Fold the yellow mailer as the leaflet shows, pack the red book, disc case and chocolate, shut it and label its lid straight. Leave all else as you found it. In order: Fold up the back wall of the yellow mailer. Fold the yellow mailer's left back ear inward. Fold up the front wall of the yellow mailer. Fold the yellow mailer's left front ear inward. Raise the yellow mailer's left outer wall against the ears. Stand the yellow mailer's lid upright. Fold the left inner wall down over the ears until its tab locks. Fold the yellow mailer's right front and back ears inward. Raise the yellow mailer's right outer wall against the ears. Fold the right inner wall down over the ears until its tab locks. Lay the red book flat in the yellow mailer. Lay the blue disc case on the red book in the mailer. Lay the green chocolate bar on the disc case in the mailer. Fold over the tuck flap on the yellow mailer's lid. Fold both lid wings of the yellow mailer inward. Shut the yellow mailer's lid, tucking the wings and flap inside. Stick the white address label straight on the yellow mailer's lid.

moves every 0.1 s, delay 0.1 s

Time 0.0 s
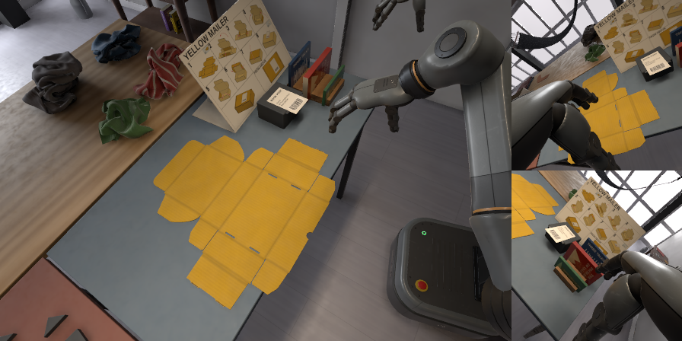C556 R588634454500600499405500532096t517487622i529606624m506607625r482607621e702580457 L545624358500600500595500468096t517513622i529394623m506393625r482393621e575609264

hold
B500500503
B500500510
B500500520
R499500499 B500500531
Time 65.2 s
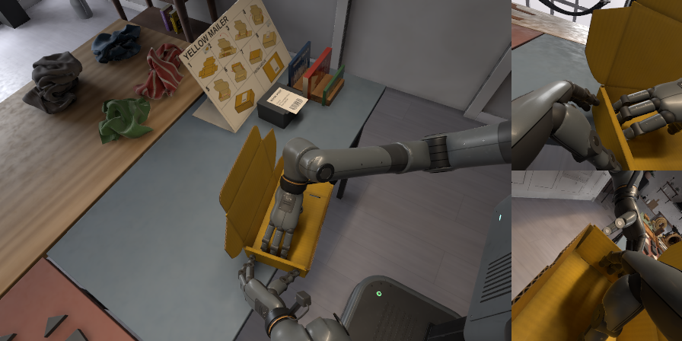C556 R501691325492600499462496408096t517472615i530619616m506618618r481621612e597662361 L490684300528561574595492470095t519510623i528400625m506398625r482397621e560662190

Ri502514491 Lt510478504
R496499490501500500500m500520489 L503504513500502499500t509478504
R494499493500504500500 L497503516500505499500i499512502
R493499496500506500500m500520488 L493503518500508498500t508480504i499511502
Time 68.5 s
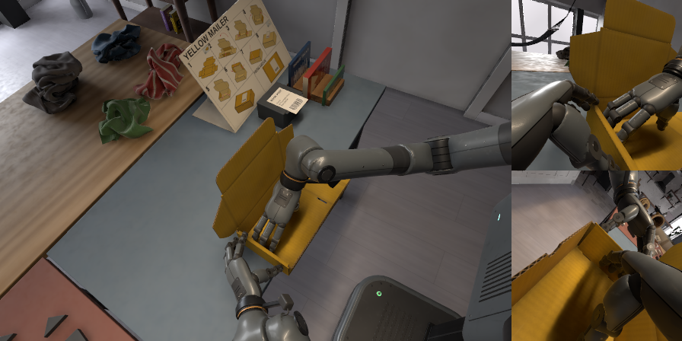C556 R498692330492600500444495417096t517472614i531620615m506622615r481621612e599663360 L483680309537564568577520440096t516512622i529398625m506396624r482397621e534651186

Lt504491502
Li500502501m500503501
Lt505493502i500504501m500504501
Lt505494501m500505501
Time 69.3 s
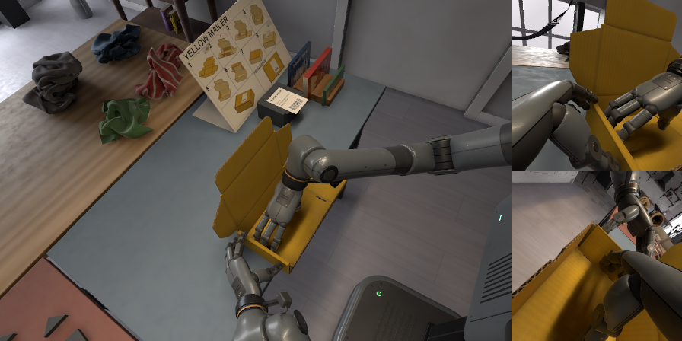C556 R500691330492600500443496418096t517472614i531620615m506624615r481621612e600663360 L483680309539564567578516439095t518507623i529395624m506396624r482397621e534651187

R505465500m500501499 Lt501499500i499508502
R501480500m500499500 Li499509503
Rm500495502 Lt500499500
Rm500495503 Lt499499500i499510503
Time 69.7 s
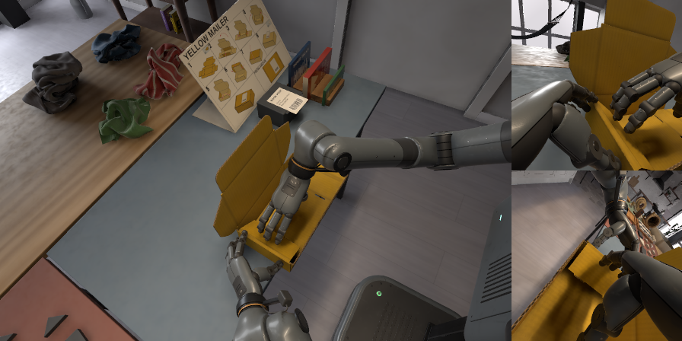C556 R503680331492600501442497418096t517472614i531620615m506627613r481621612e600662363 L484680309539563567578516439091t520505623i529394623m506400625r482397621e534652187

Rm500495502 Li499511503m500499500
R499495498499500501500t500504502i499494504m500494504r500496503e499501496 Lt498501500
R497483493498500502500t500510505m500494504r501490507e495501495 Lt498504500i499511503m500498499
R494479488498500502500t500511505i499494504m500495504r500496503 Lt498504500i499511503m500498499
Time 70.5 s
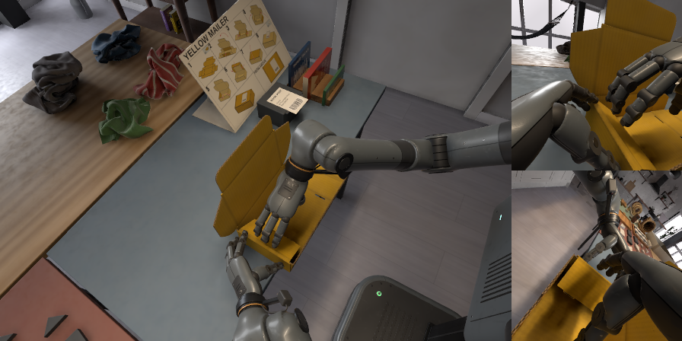C556 R500674324490600499442493419096t517483620i530612620m506613621r481613618e596662360 L483680310539563567578516440096t517509623i529396624m506398624r482397621e534652187

R500512501t500497499i500500501m500499501r500499500 Li499513503
R501510503t500506502i500499500m500500501
R501510503t500520506i500492502m500495501 Li499514504
R501512503t500502501i500499500m500498501
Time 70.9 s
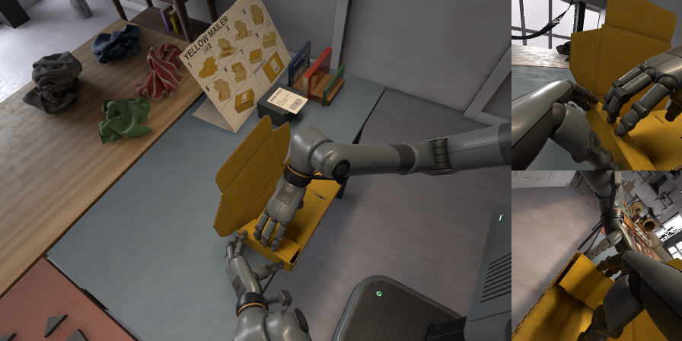C556 R499678324489599498442492419096t517481619i530611621m506613622r482611619e597663359 L483680310539563567578516440096t517509623i529396624m506397624r482397621e534652188

R501515504m500497502 Li498515504
R501516504m500496502
R501515503 Li498515503
Rm500491503
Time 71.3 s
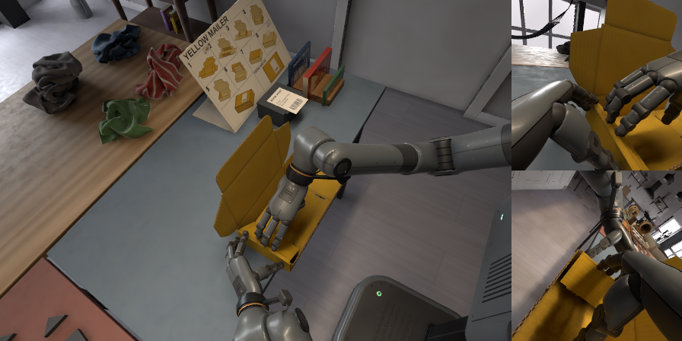C556 R500679325487599495443488419096t517484620i530612620m506617620r482611619e600663359 L484680310539564567578516440095t517509623i529397625m506398624r482397621e534652188

R500513501i500496502m500490504
Rm500488504
Ri499495502m500487504 L500506499499499499500
Rm500486505 L498500496504495502500i498516504
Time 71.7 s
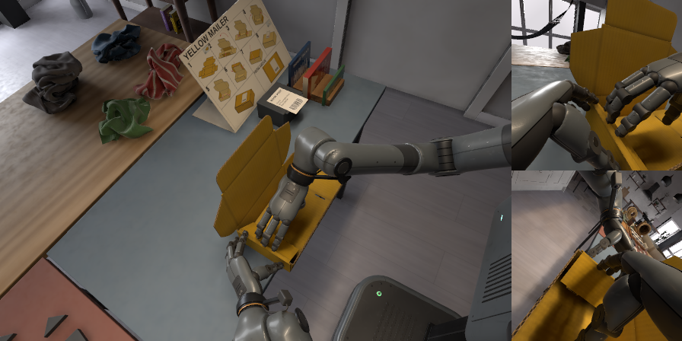C556 R500680325486599494443487419096t517483620i530612620m506617620r482611619e600664359 L484680310538564567578516440095t517509623i529397624m506398624r482397621e534652188

Ri499494502m500485505 L495498493505494500500
Rm500484505 L491501494502496494500i499508502
Ri499494502m500483505 L487505495500498488500i500496499
Rm500483505 L486507496499500486500i501488497
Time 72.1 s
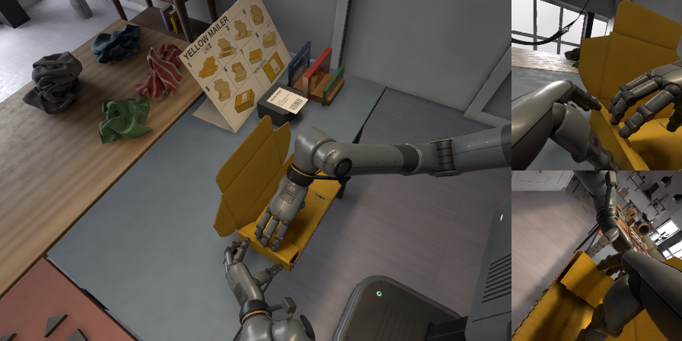C556 R499679324485599494443487419096t517483620i530612621m506616621r482611619e600664359 L482680307534559573583519447088t517509623i527412628m506398624r482397621e538653186

Ri499494503m500482505 L483507500499502486500i501486497
Ri499494502m500482504 L478508508501505486500
R501514503m500481504 L477508517502508488500
Rm500481504 L481506521501511490500
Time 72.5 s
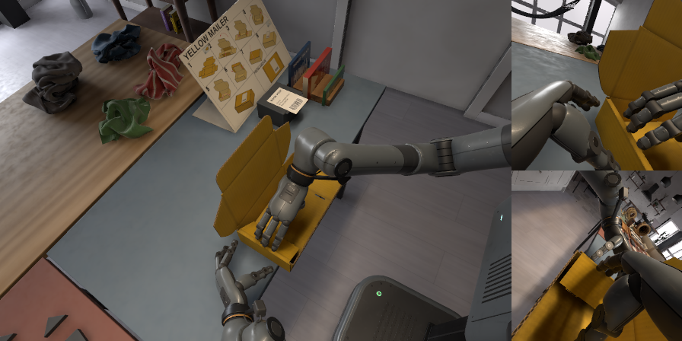C556 R499679324485599494443487419096t517483620i530610622m506615622r482611619e600664359 L475682307548550572583501444093t517509623i528401626m506398624r482397621e529650189

Rm500481504 L490504522500513492500
Rm500480504 L499502522499515496500
L505501516499513499500
Rm500480504 L509501504499507500500
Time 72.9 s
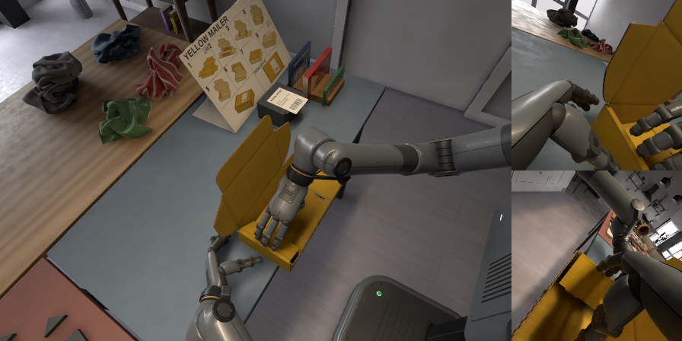C556 R499679324485599494443487419096t517483620i529609621m506614622r482611619e600664359 L471683315565542563572494431094t517509623i529398625m506398624r482397621e518652205

Rm500479504 L510501495
L510501492
Ri500496502 L508501494
Rm500478504
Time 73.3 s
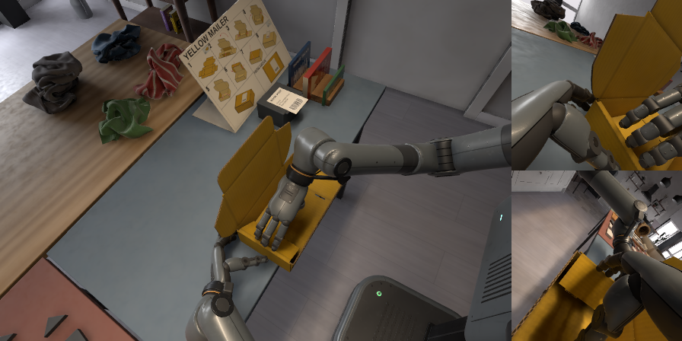C556 R499679324485599494443486419096t517483620i529609621m506613622r482611619e600664359 L476683316571543556565493424096t517509623i529395624m506398624r482397621e518652204

Ri500497502 Li500504501
L501502500i499505502
Rm500477504 Li499506502
Ri500498500
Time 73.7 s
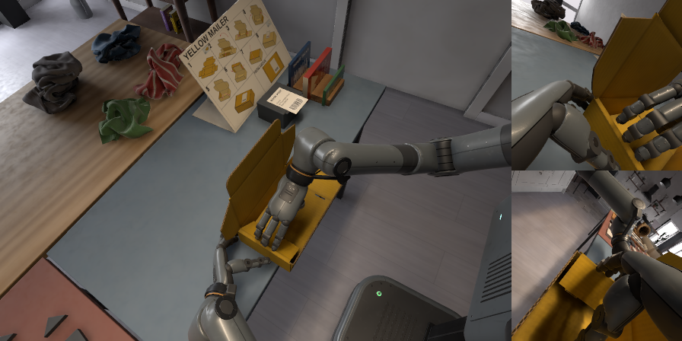C556 R499679324485599494443486419096t517483620i529609622m506613622r482611619e600664359 L477683315570543557565493424096t517509623i529395624m506396624r482397621e519652203

Ri500499500m500476504 Li499507502m500502501
L498502501t500505498i500502500m500496500r500495499
Ri500499500 L493502503500499500500t500511495i501492495m500489496r499489496
Rm500475504 L489502500500495500500t500511495i501492495
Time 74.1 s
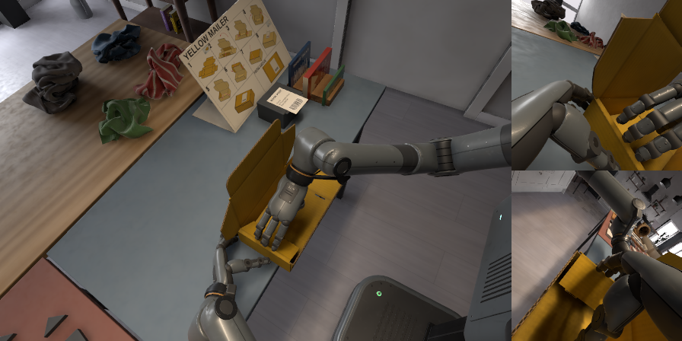C556 R499679324485599494443486419096t517483620i529609622m506613622r482611619e600664359 L477683315570543557565493424096t517510623i529396624m506396625r482396621e519652203

L490501491501488500500t500507497m500494497
Ri500499500m500475503 L496501484500484502500i500497499
Rm500474503 L505500482498485504500e518490465
Ri500500499 L514498483497487507500e518485463
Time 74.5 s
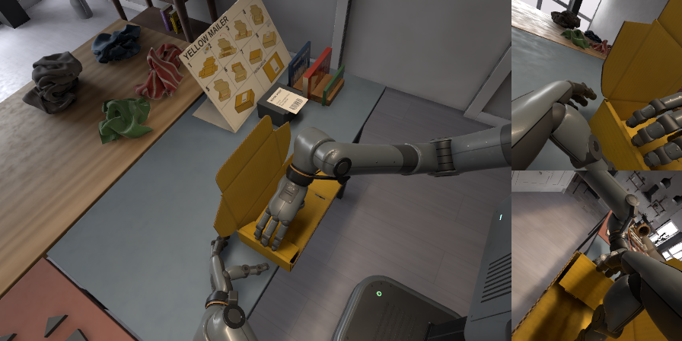C556 R499679324485599494443486419096t517483620i529609622m506613622r482611619e600664359 L474683312560544567576494435096t517520619i530388619m506386621r481386617e523652197

L523497486495489510500e524488467
Ri500501500 L530496489495491512500e537502476
L534495491497491513500
Ri500502500m500474503 L531496496499489511500
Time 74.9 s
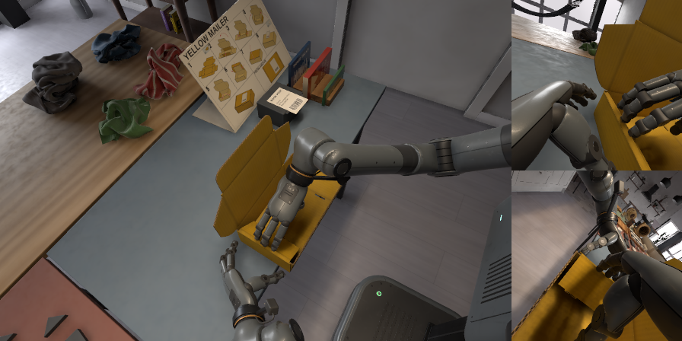C556 R499679324485599494443486419096t517483620i529608621m506612622r482611619e600664359 L483682305541556572587502450096t517520619i530387619m506386621r481386617e535648183

L521497505501486507500
L510499511502488504500
Ri500503499 L499499511502494502500
Rm500473503 L492500509502500502500
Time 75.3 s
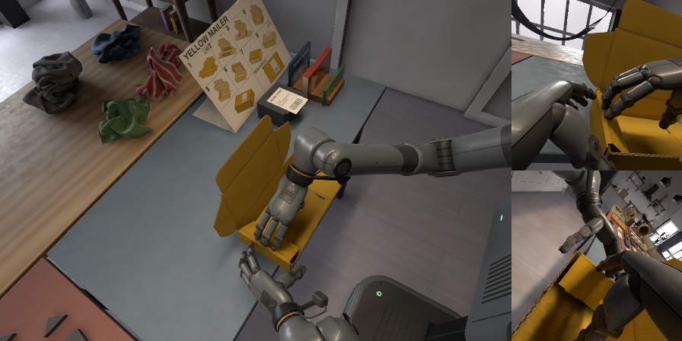C556 R499679324485599494443486419096t517483620i529609622m506612622r482611619e600664359 L492680305520559578593513467096t517520619i530387620m506386621r481386617e562662190

L490500508502502503500
Rm500472503 L493500508501505503500
Ri500503499 L497500510499512503500t500499500
Ri500503499 L498501510498513501500t500498500
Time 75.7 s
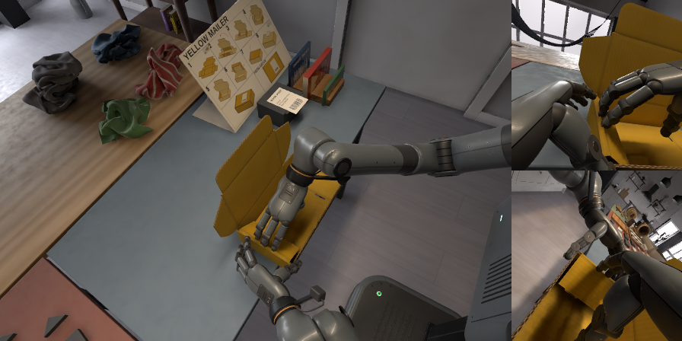C556 R499679324485599494443487419096t517483620i529609622m506613622r482611619e600664359 L490680309519558579592518465096t517521618i530387620m506386621r481386617e558663191

Ri500504499 L497504506497507497500
Rm500472503 L498506504495502494500t500497500
L498506503495500493500t500497501m500502501
Ri501505497 L498506503496500494500t500498500m500502500r500501501
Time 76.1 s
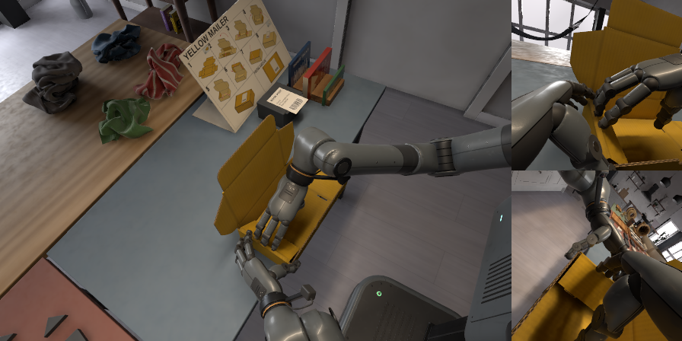C556 R499679324485599494443487419096t517483620i529608623m506612622r482611619e600664359 L490680311530560574587514453096t517521617i530387620m506384620r481386617e545657188

Ri501506497 L498504503497501496500t500495502i500502501r501505503
Lt500491504i500505502m500504501
Ri501506497 Lt500486505i500508503m500506502
Ri500501499m500472503 Lt501485505i500509503
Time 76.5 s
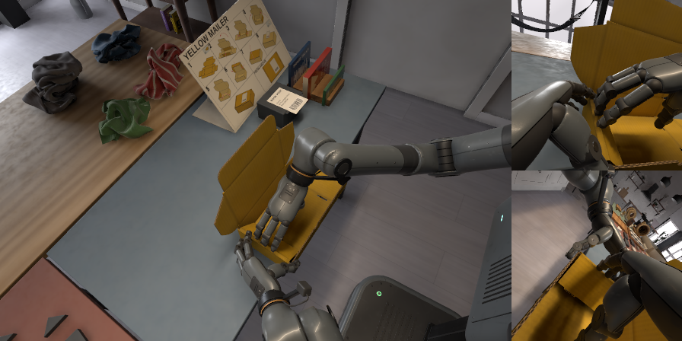C556 R499679324485599494443487419096t517483620i530613620m506611622r482611619e600664359 L490681311533561572588509453096t516520617i530387619m506384620r482390620e544657188

Ri500497501 Lt501487504i500508503
Lt501490503i500506502m500504501
R502512504t500497498i500501500m500477502r500504498 Lt501492503i500505502m500503501
R501499503t500491496i501508495m500483500r499509494 Lt501494502i500504502
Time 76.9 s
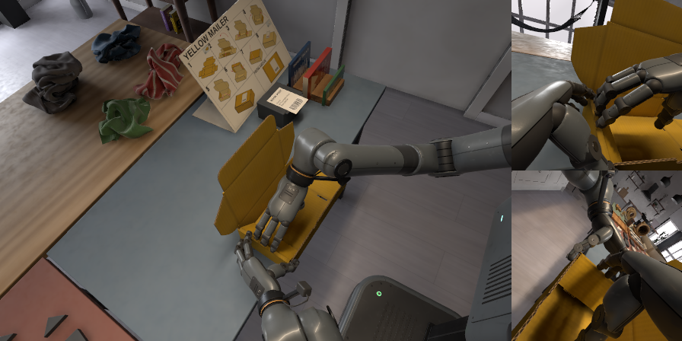C556 R499679324485599494443487419096t517483620i530612620m506610622r482611619e600664359 L490681310532561572588509453096t516517619i530388620m506386620r482391620e544657188

R502489506505501494500t500490495i501508494m500486498 Lt500497501i500503501m500501500
R505493520505501495500m500500497r499506496 Li500504502m500501501r500502501
R509504532504500496500m500522495 L500505499t500499500i500505502
R508520531503500497500m500523495 Lt500501500i500504502m500499501
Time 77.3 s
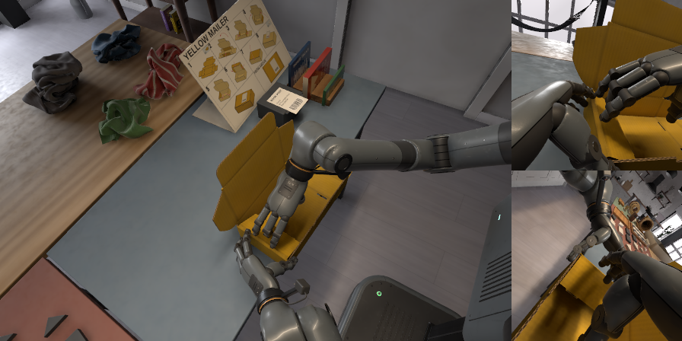C556 R500676328490599499441493420096t517474616i531619615m506596621r481619613e599662361 L490681311533561572588509453096t517515620i530386619m506388621r482392620e543657188

R502529523m500517496 Lm500499500
R495530511 Lt500502500
R491527500m500503499e498504492 L500505499499500499500i500504502
R489523491 L500503499500500501500t500501499
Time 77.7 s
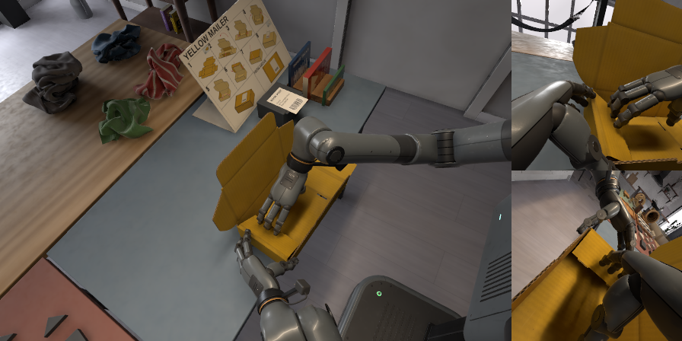C556 R502687338492600501441496419096t517475616i531620614m506620616r481620613e602662364 L490681311533561572588509453096t517517619i530385619m506387622r482393621e543657188

R488518487 L500502500501500502500
R491509489
R493501491
R494498492
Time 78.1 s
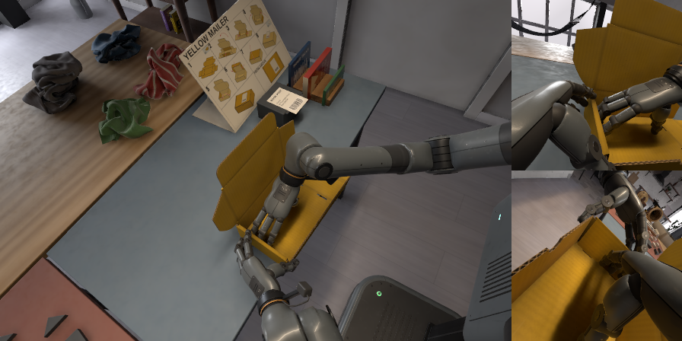C556 R497694334493600501441497419096t517475616i531620614m506620616r481620613e599663360 L489681311531561573588512453096t517519618i530386620m506387622r482393621e545657188

R494498491m500503499
R493498490m500505498
R494498490m500508497
R496498492m500510496
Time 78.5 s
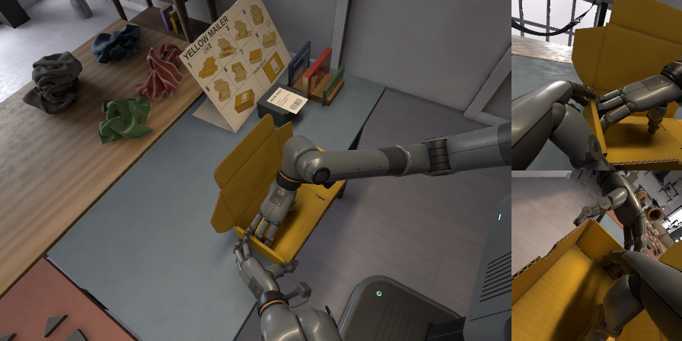C556 R495693331492600502441497420096t517475616i531620614m506614618r481620613e597663359 L489681310531561573588511454096t516519618i530386619m506386621r482393621e545657188

Rm500512495r500501499
Rm500514494r500502499
Rm500515493
Rm500517493r500502499
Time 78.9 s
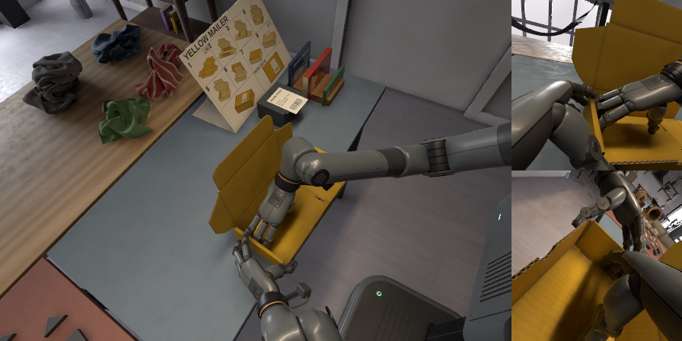C556 R494693330493600502440497420096t517475616i531620614m506614619r481620613e596663359 L488681310530561574588511455096t516519618i530385619m506385621r482393621e545658188

Rm500517492r500502499
Rm500518492
R498500495m500518491 L505502505499503498500
R498501494m500518491 L504503505497503496500
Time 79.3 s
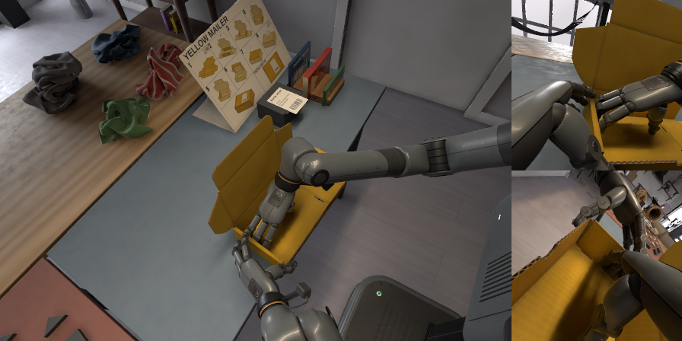C556 R494693331493600502440497420096t517475616i531620614m506617618r480622612e596663359 L488681310530561574589511455096t516519618i530385619m506385620r482393621e546658188

R498502494m500518491r500499500 L504505506497504495500
R498502495 L504507505497504495500
L504507505497503495500
Rm500514492
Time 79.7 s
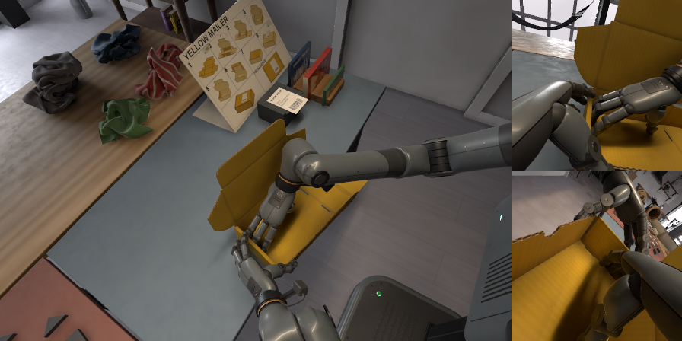C556 R494694331492600502440497420096t517475616i531620614m506622616r481621612e597663358 L489681310533561572588507454096t515519618i530383618m506382620r482393621e543657188

R498500494500498500500m500513492
R498500494
Rm500512492 Lt501498501
hold
Rm500512493
R497499496500497499500 L506507504498503497500
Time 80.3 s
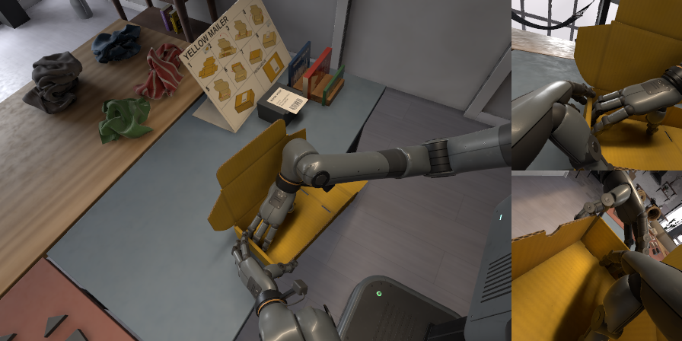C556 R494695330492600501439496421096t517474616i531620614m506622615r481621612e597663358 L489681310533561572589506454096t515520618i530383618m506382620r482393621e543657188

R496499497500496499500 L508507503t502498501
R496499498m500512494 L509506502498502497500
R496498498501497500500 L509505501499502497500t501499500
R496498499501497500500m500510495 L509504500
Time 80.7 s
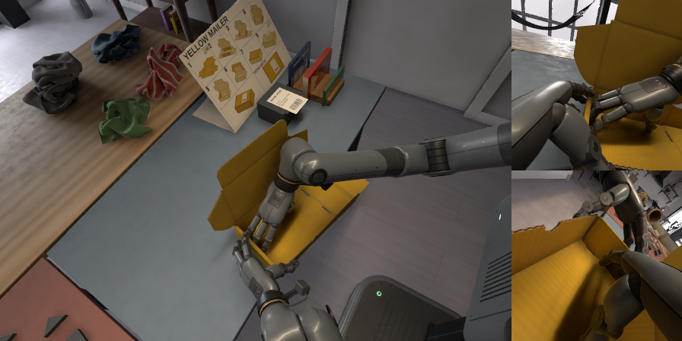C556 R494695331492600501441496419096t517474616i531620614m506623615r481621612e596662359 L490681310532562572589507455096t516519618i530381617m506379619r482393621e545657188

R495497500 L510504500499502498500
R495497501500499500500m500509495 L510503500t500499501i499508503r499493496
R495497501500499500500m500508496 L510503500t500501500i499507503
Rm500507496 Li500504501m500516505
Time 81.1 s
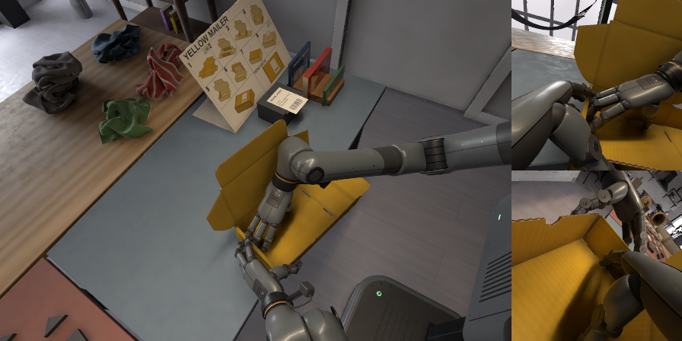C556 R493695331492600501445496416096t517475616i531620614m506624615r481620612e595662359 L491681309532561572589506456096t517518618i530385619m506374617r482392621e547658187

Rm500506497 Li500502501m500519506
Rr500501500 Lm500522507
Rm500505497 Lm500525507
Rr500501500 L506502502i500502501m500527507
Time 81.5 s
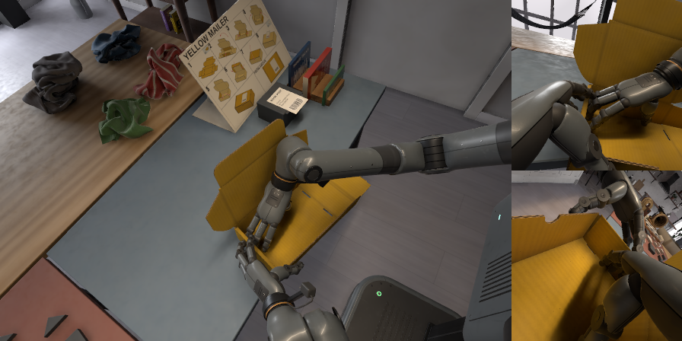C556 R493695331492600501447496416096t517474616i531620614m506624615r481620612e594661360 L492681309532562572589506456096t517519618i530387620m506373616r481386617e548658187

R497498500m500504498 Li500502501m500529507
Lm500531507
Rm500504498r500502499 L506502502500503499500m500532507
Rr500503499 Lm500534506e501501501
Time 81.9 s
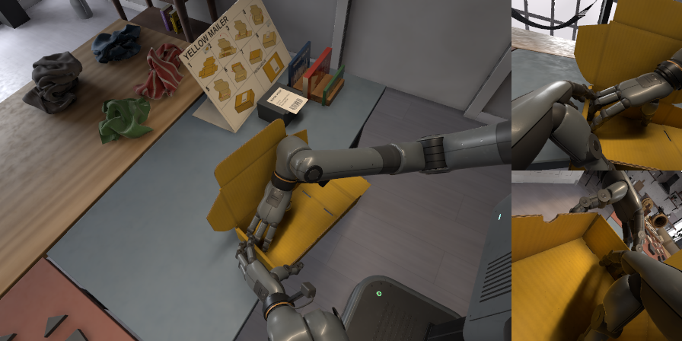C556 R493695331492600501447496415096t517475616i531620614m506622615r481619613e594661360 L492681309531562572590506456096t517519618i530389621m506377617r481386617e548658187

Rm500504498 L507503503m500534506e509508508
Li500498499m500535505e515513513
Rr500504498 Lm500536505e518515516
Li500496498m500537505e518514518
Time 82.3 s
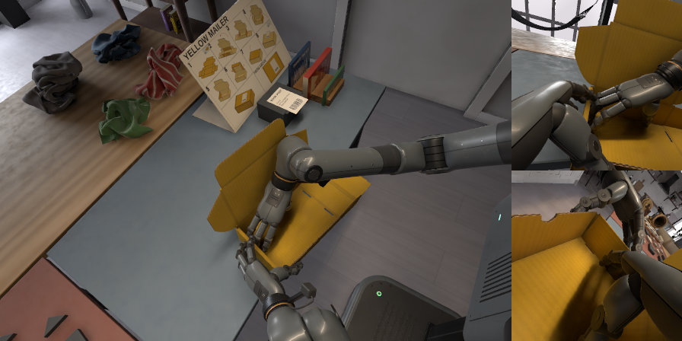C556 R493695331492600501447496415096t517474616i531620614m506621616r481619614e594661360 L491681308531562573590507456096t517519618i529391621m506379618r481386617e553662191

Rr500505497 Lm500538505e512509513
Rm500505498 Li501494497m500539504
Li501493497m500540504
Rr499506497 Li501492497
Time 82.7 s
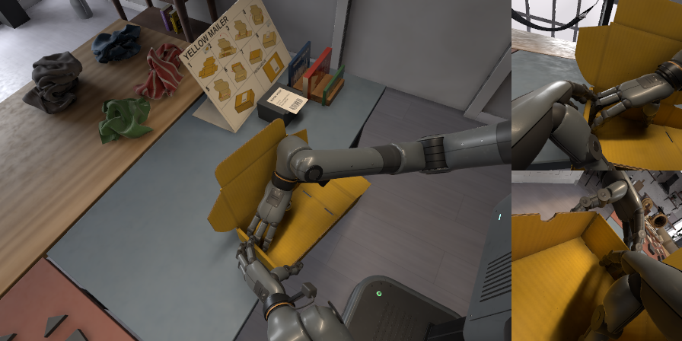C556 R493695331492600501447496416096t517474616i531620614m506621616r481619613e594661360 L491681308530562573590507456096t517519618i529392621m506380619r481386617e560666197

Rm500504498 Li501491497
Rr499507496 Li501491496m500535504r500501500
R496499499499502500500 L507502502500504499500t500495503i500500501m500519506r501506504
R496500499497502502500 L507500499502504501500t500490505i500502502r501511504
R496501499496502503500r499507496 L507498498504504502500m500517506
R497501498496501503500m500504499r499507496 L506496497504504503500t500501499i499506502m500518505r500505501
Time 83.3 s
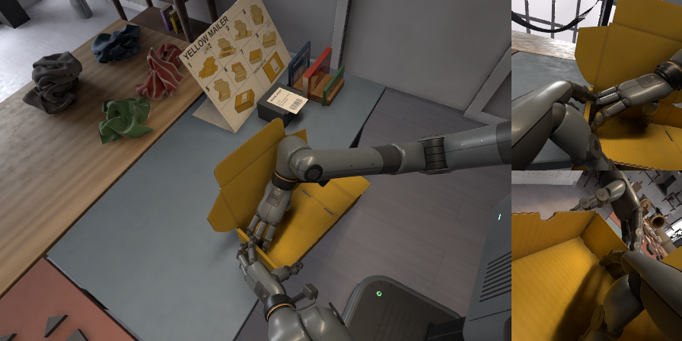C556 R493695331490600498446493416096t517474616i531620614m506621616r481619613e595662359 L492681308530562573589509456096t517516620i529391622m506379619r482392620e561666196

R497502498496500502500 L498499489502506502500t500493502i500505502m500509502
Rt500498499r499508496 L487504475499509499500t500480504i499511503m500513502
Rt500497499r499507496 L476507477496509495500t500465505i499516503m500513502
R499503500499501500500m500498500 L469511490493506491500t501466503i499518503m500510502
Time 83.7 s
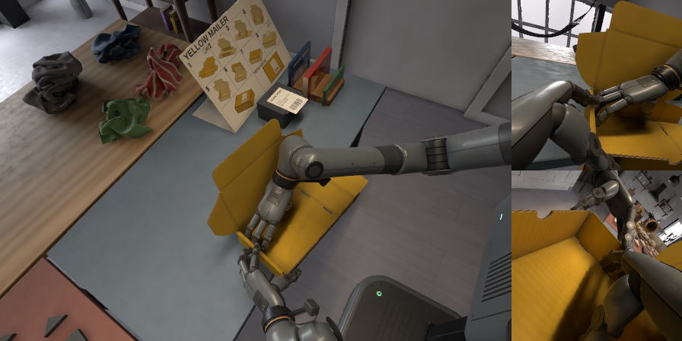C556 R492695331487599494446489416096t516474616i531620614m506624615r480623611e595662359 L491680302533560573586513451096t517508623i529398625m506389622r482397621e556660188

Rt500497498m500497501r500502499 L467515503491504487500t501467501i499521503m500514504r500502500
Rm500497501r500499500 L467521512489502485500t502477501i499515502m500511504r500505500
R500502501501500498500t501500500m500497501r501495503 L475524514489500486500t504483502i499511502m500510504
R503497497505501495500t501506504i500498501m500497501r501494503 L491527510491497488500t506486502i500507501m500508503
